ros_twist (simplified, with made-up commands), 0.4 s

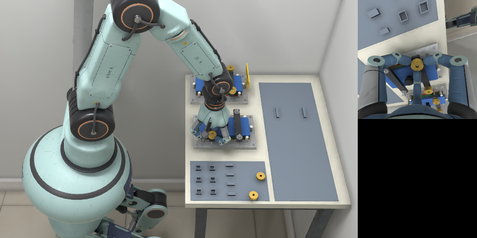R 301 60 49, 0 0 -100, -64 76 0, 29, tips 0 -23 132, 19 11 133, -20 11 132. Base. Camera 194 -843 1209, 0 64 -77, 100 -1 -1

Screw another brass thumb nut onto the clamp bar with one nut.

twist: {linear: {x: 0.000, y: 0.000, z: 0.000}, angular: {x: -0.02, y: -0.01, z: 2.03}}
gripper: {position: 0.029}
thumb: {thumb_x: 0.000, thumb_y: 0.000, thumb_z: 0.000}
index: {index_x: 0.000, index_y: 0.000, index_z: 0.000}
middle: {middle_x: 0.000, middle_y: 0.000, middle_z: 0.000}
cmd_vel: {linear: {x: 0.000, y: 0.000}, angular: {z: 0.000}}
